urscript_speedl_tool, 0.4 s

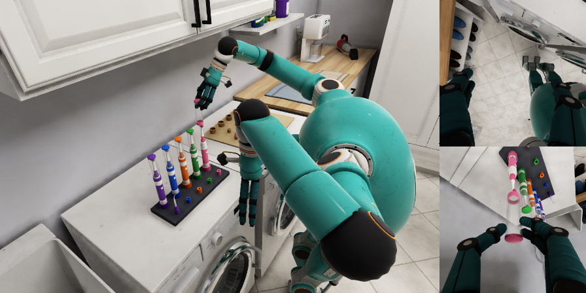R -113 429 952, -53 83 -16, 32 2 -95, 21, tips 0 -19 145, 12 19 146, -12 20 146. L 48 495 497, 0 100 -1, 26 1 97, 126, tips 0 75 145, 12 -74 147, -12 -74 147. Base. Camera 772, -4 55 83, 100 7 0

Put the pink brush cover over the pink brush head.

speedl(in_tool([0.023, -0.005, 0.021, 0.00, 0.00, 0.00]), a=5) # right
rq_move(242) # right
set_thumb([0.000, 0.000, 0.000]) # right
set_index([0.000, 0.000, 0.000]) # right
set_middle([0.000, 0.000, 0.000]) # right
speedl(in_tool([0.000, 0.000, 0.000, 0.00, 0.00, 0.00]), a=5) # left
rq_move(0) # left
set_thumb([0.000, 0.000, 0.000]) # left
set_index([0.000, 0.000, 0.000]) # left
set_middle([0.000, 0.000, 0.000]) # left
set_base([0.000, 0.000, 0.000])
